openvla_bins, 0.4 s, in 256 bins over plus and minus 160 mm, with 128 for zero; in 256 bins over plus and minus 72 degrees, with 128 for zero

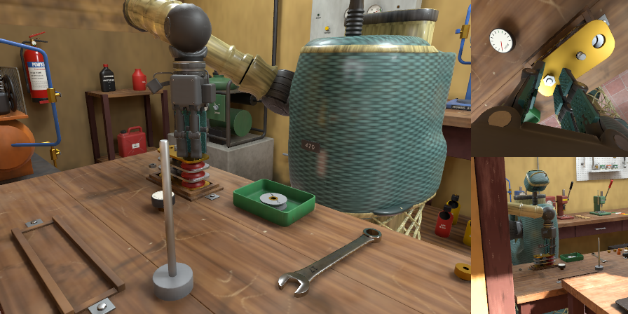R -91 -22 658, -1 95 30, 19 -29 94, 26. Camera 1075, 0 -95 -30

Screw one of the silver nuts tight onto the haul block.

128 128 128 128 128 128 0
